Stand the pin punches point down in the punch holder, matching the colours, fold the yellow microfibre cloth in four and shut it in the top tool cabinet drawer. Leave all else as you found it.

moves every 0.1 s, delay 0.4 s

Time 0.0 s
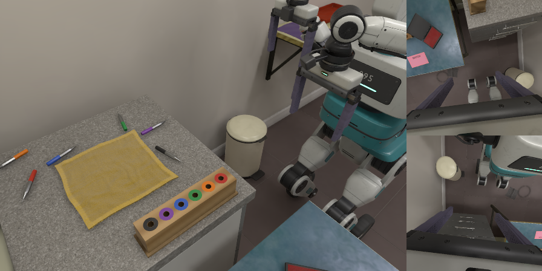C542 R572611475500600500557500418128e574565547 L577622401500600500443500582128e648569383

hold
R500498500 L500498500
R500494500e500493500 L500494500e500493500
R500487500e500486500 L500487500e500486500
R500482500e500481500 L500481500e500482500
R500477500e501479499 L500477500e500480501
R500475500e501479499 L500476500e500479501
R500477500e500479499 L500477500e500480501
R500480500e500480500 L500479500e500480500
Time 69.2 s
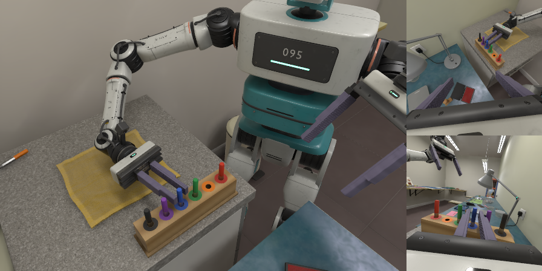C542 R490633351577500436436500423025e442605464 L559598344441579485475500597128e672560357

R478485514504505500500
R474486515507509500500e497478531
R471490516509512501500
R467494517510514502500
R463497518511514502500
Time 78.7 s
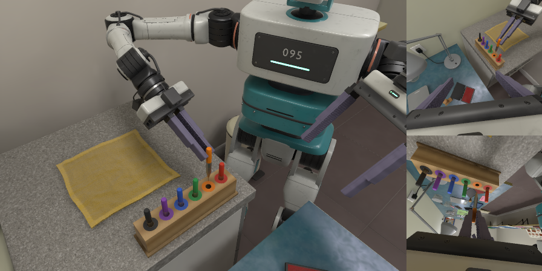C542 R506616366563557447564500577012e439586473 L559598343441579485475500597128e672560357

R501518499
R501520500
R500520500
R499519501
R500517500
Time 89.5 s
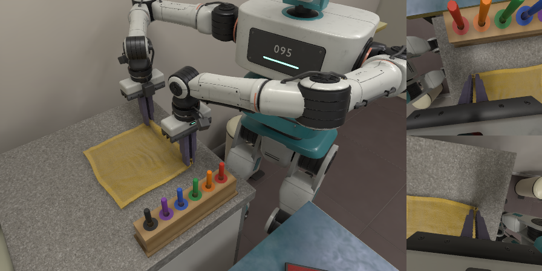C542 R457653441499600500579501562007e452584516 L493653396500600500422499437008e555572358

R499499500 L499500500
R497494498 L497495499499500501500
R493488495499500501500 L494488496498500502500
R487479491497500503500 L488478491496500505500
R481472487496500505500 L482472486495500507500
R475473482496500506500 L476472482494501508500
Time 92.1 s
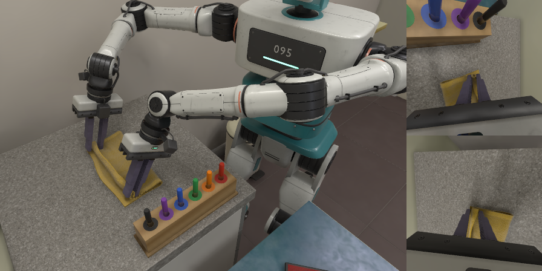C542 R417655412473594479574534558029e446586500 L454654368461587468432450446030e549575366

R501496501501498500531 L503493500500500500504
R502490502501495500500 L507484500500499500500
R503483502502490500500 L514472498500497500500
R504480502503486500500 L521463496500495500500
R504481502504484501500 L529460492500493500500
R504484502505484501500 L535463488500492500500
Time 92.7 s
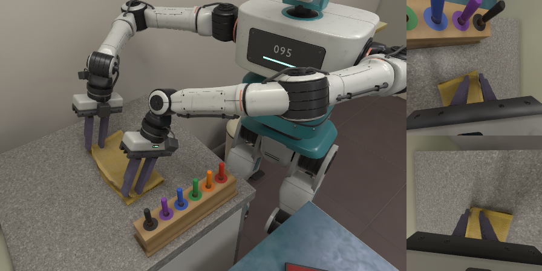C542 R418653412474594479572533561030e446585501 L456651368461587468432450446030e550573365

R505487502505483500500 L539467484500491500500
R505488502504483500500e501493500 L542471482500491500500
R504490502504483501500 L545475481500492499500
R504491502504483501500 L547479479500492499500
R504493502505483500500 L547482478501492499500
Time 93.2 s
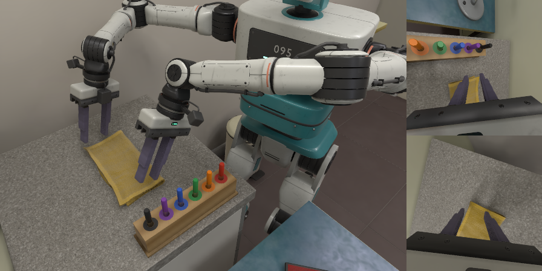C542 R420644414480596479549528582060e446583502 L472631363465586463441449438034e562556356

R504493502505483501500 L547484477501492499500e541485485
R504494502504482501500 L548486476500493499500
R504496503504482500500 L549487476500493499500
R504498503504483500500 L549489476500492499500
R504499502505483501500e499496495 L549492475500492499500
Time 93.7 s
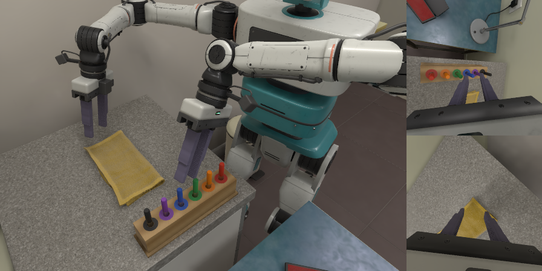C542 R422639415485597481522522595060e446581501 L495620353470586460449450430034e579547347

R503499502505483501500e499494495 L549493474500492500500
R503500502504483500500 L549494474500491500500
R503502502504483500500 L549495475500491499500e544505497
R502503502505483501500 L548497475500490499500e543506500
R502503502505483501500 L546501476500489499500e539509501
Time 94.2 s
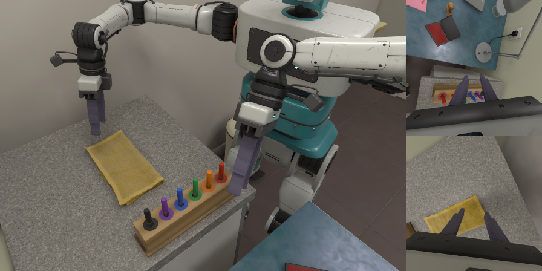C542 R425637416490598486485513598060e446580499 L525613338476586455461449423034e610544339

R502503502504483501500 L542503478499488499500e533510501
R501505501504484500500 L530503484499490499500
R501506501504485500500 L518503491500493500500
R501505501503489500500 L508502495500496500500
R500504501502493500500
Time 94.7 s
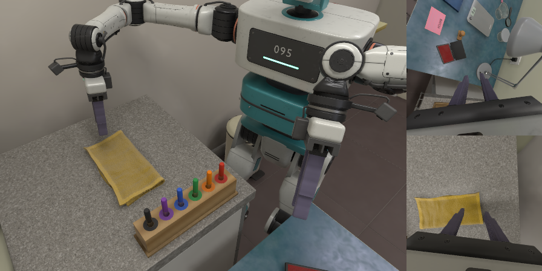C542 R426639417492599491456505590060e445580497 L549612326484586452474449418034e630547338

hold
R500501500500499500500
hold
hold
R499506501
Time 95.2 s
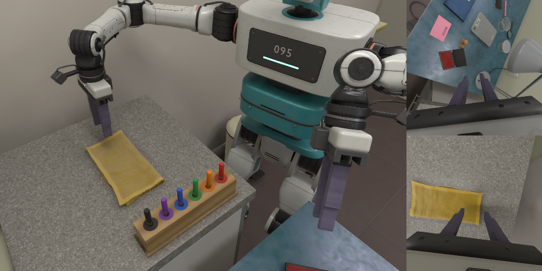C542 R426641418494600495438500578060e445580495 L556613322489586450482449416034e637550338

R498513501
R497522502500501501500
R497528502
R499528502
R499523502
R500516501
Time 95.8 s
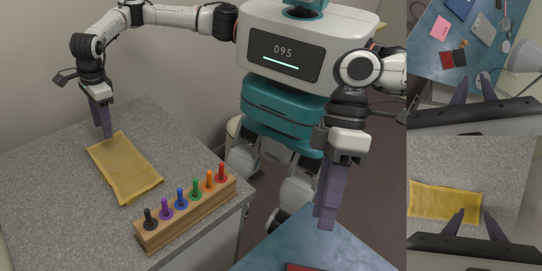C542 R426645418494600495438500578060e445582495 L556613322489586450482449416034e637550338

R500510501499500500488
R500505500
R499503500500500500476 L500500500
hold
R499503501501500501490
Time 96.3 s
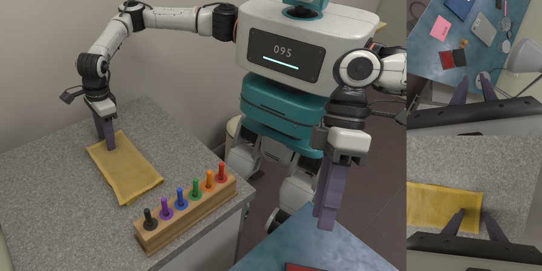C542 R425657419493600495438500579060e445585496 L556613322489586450482449416034e637550338

R498503500501500501490
R498503500501500500490
R498503500501500500490
R498503500501500500490
R498503500
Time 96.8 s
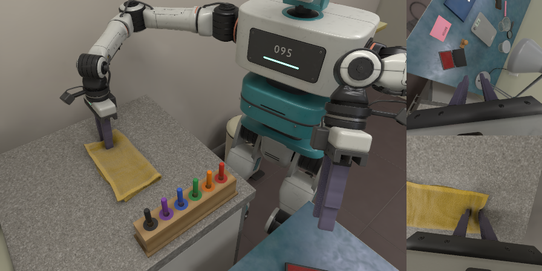C542 R425657419493600493438501579027e445585496 L556613322489586450482449416034e637550338

R499504500501500501491
R499503500501500501491
R499502500500500500491
R499500501
R500498502501500500494
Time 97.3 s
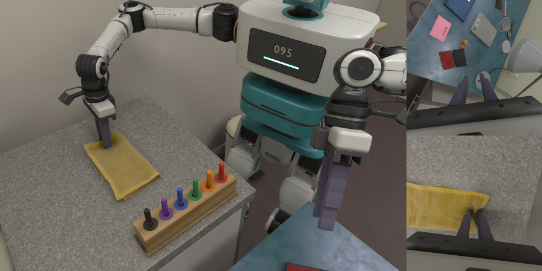C542 R425657418493600494438500579017e445585495 L556613322489586450482449416034e637550338

R501494501501500500495
R501491501
R501491501
R501494500
R500497500
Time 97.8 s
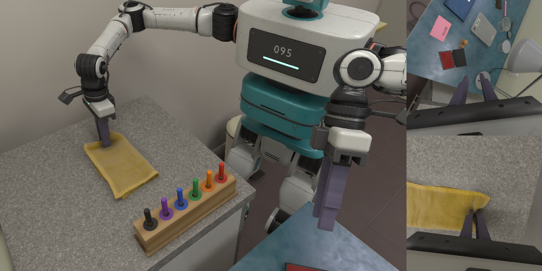C542 R425657418493600495438500579008e445585496 L556613322489586450482449416034e637550338

R500499500
hold
hold
R502495497499501501500
R505488494499501502500
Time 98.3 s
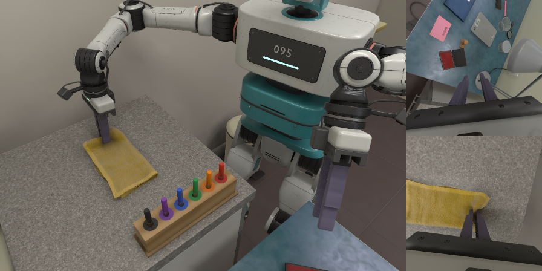C542 R425653419493600495438500578008e445584496 L556613322489586450482449416034e637550338

R509480489499500503500
R513475483499500505500
R517477478499501506500e497490481
R521481474499501506500e497489476
R522488470499501506500
R523496469499501507500
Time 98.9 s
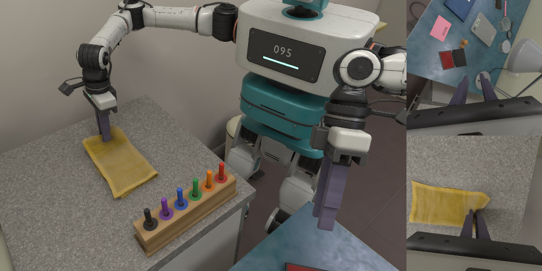C542 R428647415489599493439498579008e444582493 L556613322489586450482449416034e637550338

R523504469499500507500
R523512472499500506500
R520517475498501506500
R516520479498501506500
R511519485499500504500
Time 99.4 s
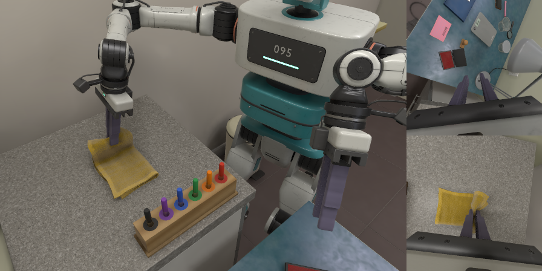C542 R439640401477597492441493580008e443578481 L556613322489586450482449416034e637550338

R508516490500500503500
R504511494
R502506497499500501532
R501502499499500501500
hold
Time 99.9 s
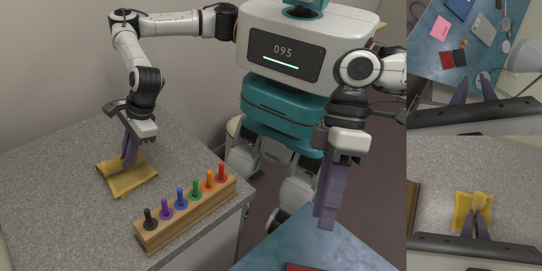C542 R449649388466594490442488581008e445582464 L556613322489586450482449416034e637550338

hold
hold
hold
hold
hold
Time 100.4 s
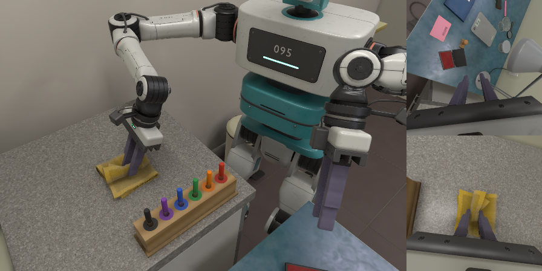C542 R450652387464593490443487581040e445583463 L556613322489586450482449416034e637550338

hold
R499494501500500499520
R498486502500500497500
R496478505499499494500e498487514
R493473510498498490500e497487524
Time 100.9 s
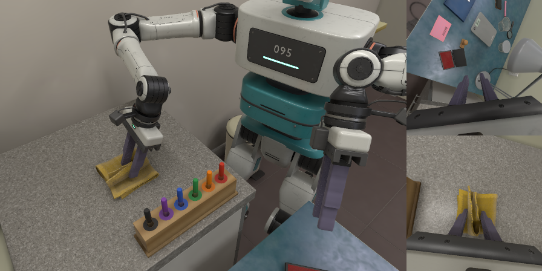C542 R450652387464593490443487581040e445583463 L556613322489586450482449416034e637550338

R488477515498498487500
R485486518498498486500
R486497517497497486500
R489505514497497487500
R493508510499498490500
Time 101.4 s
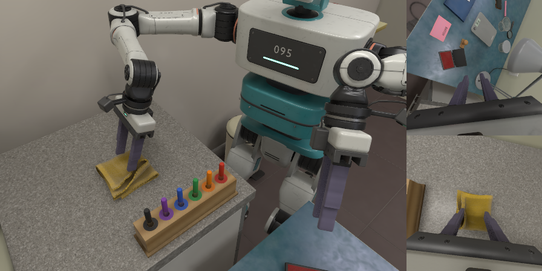C542 R448643389473596488440494580060e444579469 L556613322489586450482449416034e637550338

R497508505500499494500
hold
R499501500
hold
hold
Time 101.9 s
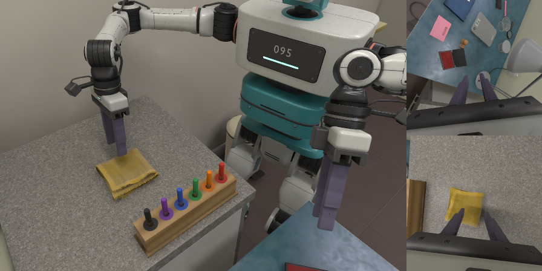C542 R442642398499599483437513577060e443581484 L556613322489586450482449416034e637550338

R501505500500502500500
R501511499500503499500
R500519499500503499500
R501524498499503500500
R501524499
R501521500500501500500
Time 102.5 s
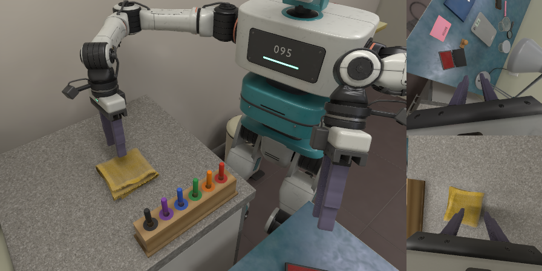C542 R441643398500599483438514578060e443582484 L556613322489586450482449416034e637550338

R501516501
R501509500500501500488
R500504500
R500502500500500500476
R499502500
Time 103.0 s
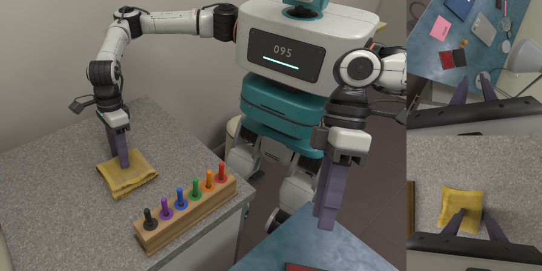C542 R442656397500598483442514580060e443587484 L556613322489586450482449416034e637550338

R498502500501500501476
hold
R498503501501500500490
R498503500501500500490
R498503500501500500490
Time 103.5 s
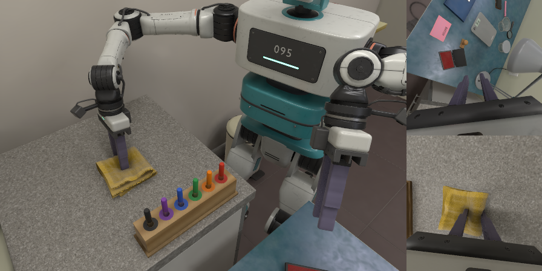C542 R442657397500598482443515581028e443587484 L556613322489586450482449416034e637550338

R497503500500500500490
R497503501500500500492
R498503501501500501492
R498502501501500501493
R499499501501500500493
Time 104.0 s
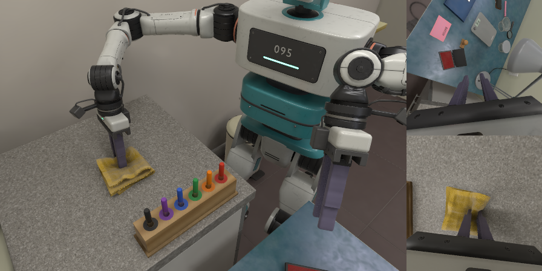C542 R442656396500598482442515580016e443587483 L556613322489586450482449416034e637550338

R500494502501501500493
R502483503
R504472503500500500500
R506462504
R507457506e501482505
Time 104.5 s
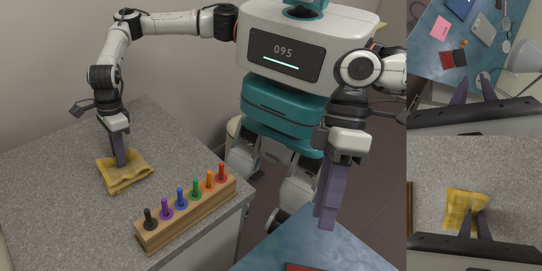C542 R441656397500598483442514580014e443586483 L556613322489586450482449416034e637550338

R508456506
R507458506
R506469504
R504481503
R501491501
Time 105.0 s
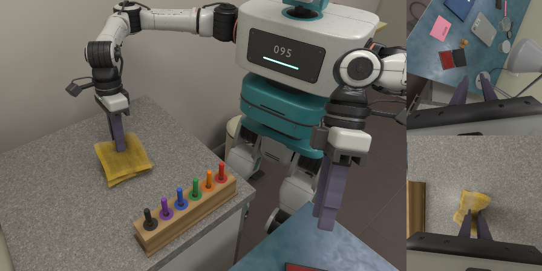C542 R444637399499598482442514581014e444579486 L556613322489586450482449416034e637551338

R500497500
hold
hold
hold
hold
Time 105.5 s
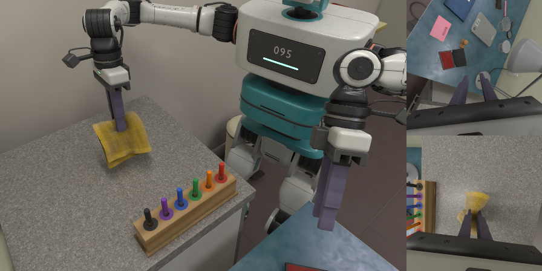C542 R446625401500599483442514581014e444576485 L556613322489586450482449416034e637551338

B499500494
B497500479
B495500461
R499500502 L499499501 B493500447
L498499501 B493501441
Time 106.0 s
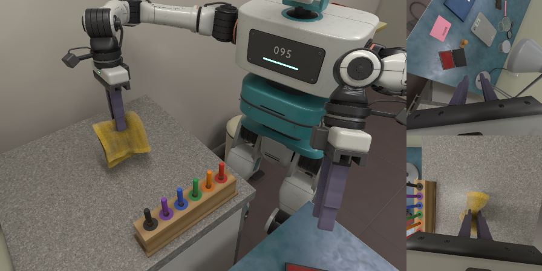C542 R446625401500599483443514581014e444576486 L556613322489586450482449416034e636551338

L499500501 B493501443
B493500451
B495500464
L501500500 B498500482
R500500498 B496500494
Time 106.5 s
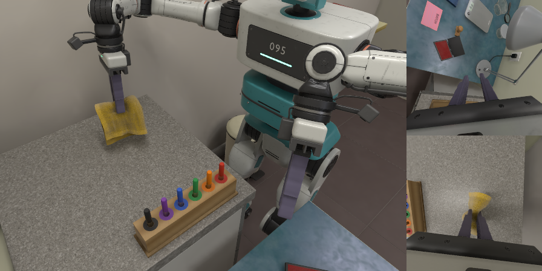C542 R441625427497598483458514589013e456576514 L535613330480586453467449421034e615550331

L501500498500500500500 B486500493
B474500484
R502498502 B462501475
R501499502 L500499502 B452502468
B445502464
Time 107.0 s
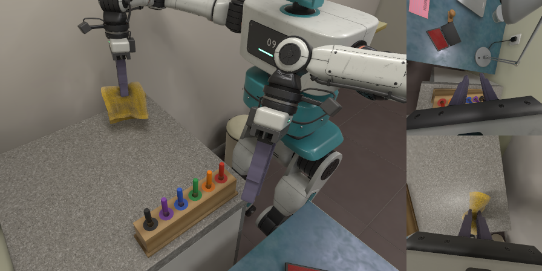C542 R441625442495599484466514593013e464576525 L526613336476586455460449424034e609551331

B440502461
B438502459
R501500501500501500500 B438502459
R500500500 B441502462
B447502465
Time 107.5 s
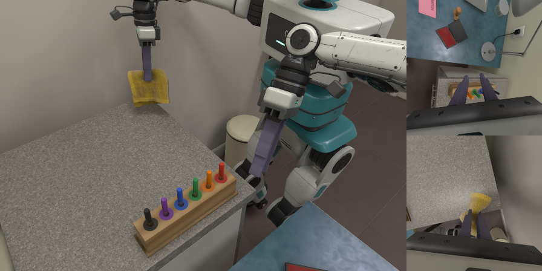C542 R459625468494599484475514596013e488576547 L533613354472586458453449428034e613550340

B455502470
B465501477
B476500484
R499501498 L500501499 B488500492
hold
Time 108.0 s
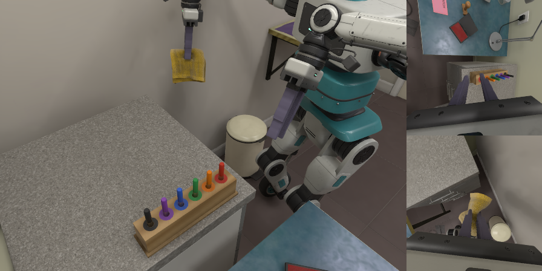C542 R493625507491598485492514599012e538576582 L548613383465586462442449437034e625550356

hold
R499500500
hold
hold
hold
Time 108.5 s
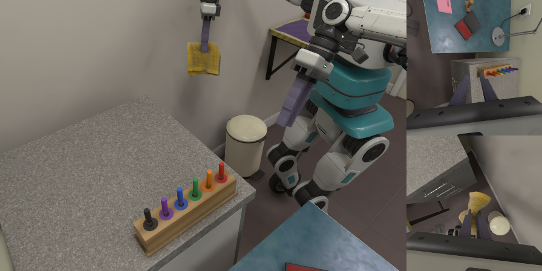C542 R503625515490598486496514599012e547576587 L552613389463586464439449440034e628551358

hold
R499500497499498500500 L496503505
R497500493498495499500 L491508512500501500500
R493501486497491499500 L483515521500502500500
R489501479495487499500 L477520528500502500500
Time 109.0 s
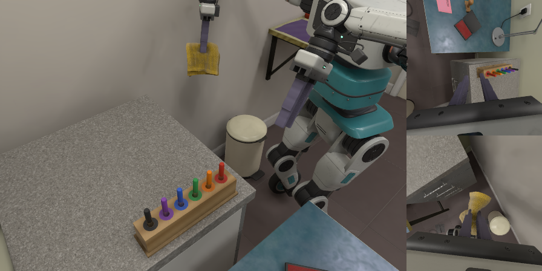C542 R502625515490598486496514599012e547576587 L552613389463586464439449439034e628551358

R486502473494485498500 L474523531500502500500
R484502469494485498500 L473525533e459500525
R482502466495485499500 L473526533500502500500e460503527
R482502466495485499500 L473527532e462508527
R483501466494485499500 L473528531501502501500e465512527
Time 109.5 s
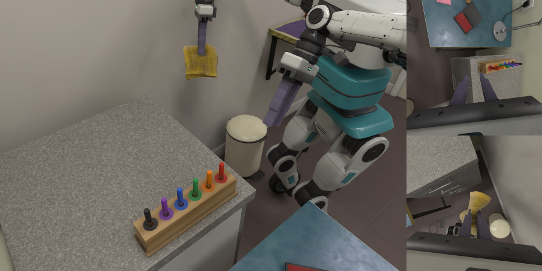C542 R500625509494598480483519597012e544576583 L545619397463586465438449441034e617549363

R484501468494484499500 L473528531
R486501473494484499500 L474529530500502501500
R489501479494486499500 L473530528
R493500487496489500500 L473531527
R497500493497493500500 L474533525501502500500
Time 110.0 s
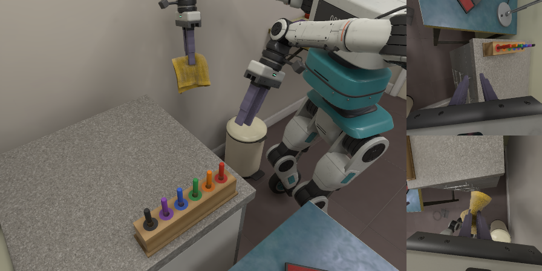C542 R489626488507595470455530584012e533578561 L528635417462586466436449443034e590554382

R499500497498496500500 L475535522
R500500499 L475537519500502501500
L477538514500502501500
R501499500500499500500 L480536509500502501500
L485528504
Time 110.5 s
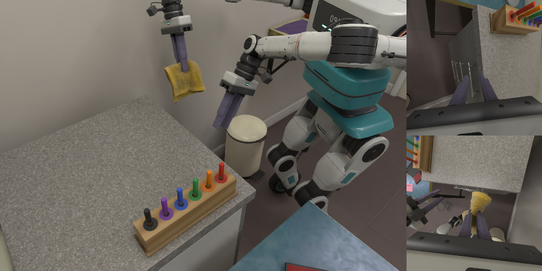C542 R485626480516592465440537570012e531579551 L513653432462586467435449444034e576568398

R500500500 L491519501
L496509499
L499502499500501500500
hold
hold
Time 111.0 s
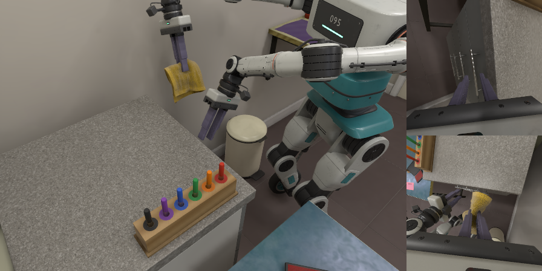C542 R485626480516592465439537570012e531579551 L503672438460586467434449446034e571581408

hold
hold
hold
L498504498500500500494
L496510496
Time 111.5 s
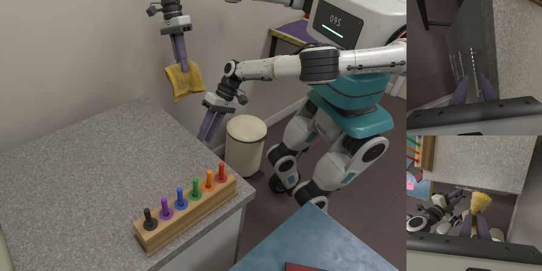C542 R485626480516592465439537570012e531579550 L502673438460586468433449446034e571582408

L492517493
L488521490
L488523490
L489521491501500501500
L491517493
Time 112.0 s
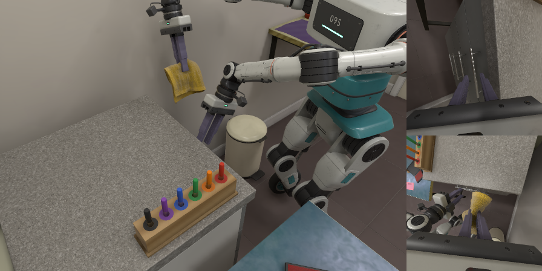C542 R485626480516592465439537570012e531579550 L501675437460586468433449446034e571583408

L494512495
L496508498
L497505499
hold
hold
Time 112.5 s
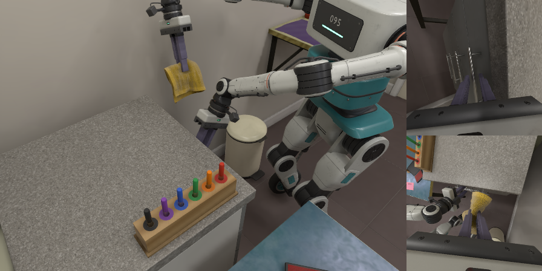C542 R485626480516592465439537570012e531579551 L495687432460586468433449446028e571593410

L500500499500500500472
hold
hold
hold
hold
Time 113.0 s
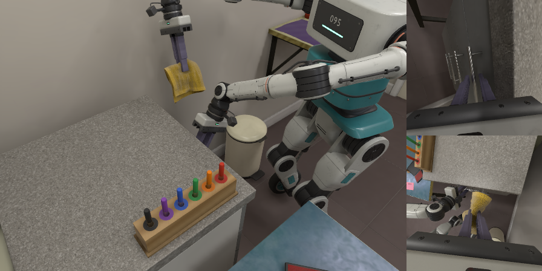C542 R485626480516592465439537570012e531579551 L494689432460586468433449446028e571594411

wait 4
L501499501
L504499503
L511499509e498493503
L520499516e498491503
L531499525e499494501
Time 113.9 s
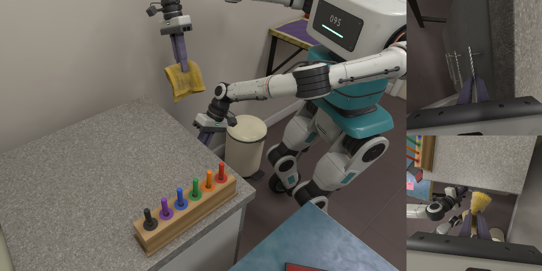C542 R485626480516592465439537570012e531579550 L495689431460586468433449446012e571594411

L540499532e498495504
L539499532e498494507
L532499527
L531499526
L532499527
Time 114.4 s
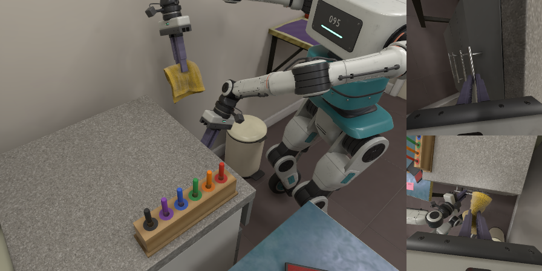C542 R485626480516592465439537570012e531579550 L505689440459585468434448446012e571591411

L534500528
L533500528e499507512
L533500528e500513511
L533500528e500512514
L532500528e501513513
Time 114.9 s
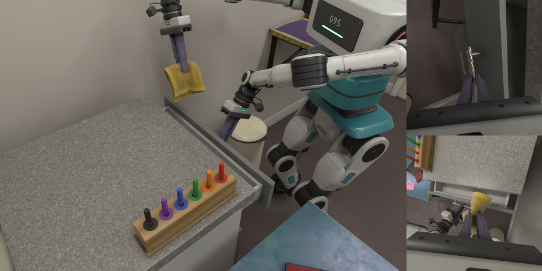C542 R485626480516592465439537570012e531579550 L522689453459585468434448446012e570590416

L529500526e502518511
L522500520e502515509
L514500514
L507500508
hold
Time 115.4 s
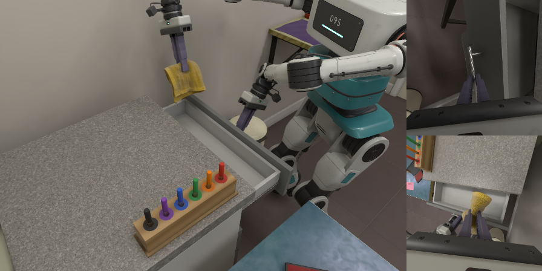C542 R485626480516592465439537570012e531579550 L539689467459585467434448446012e570597422

hold
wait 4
R503502496
R508506490
R514511482
R517515476
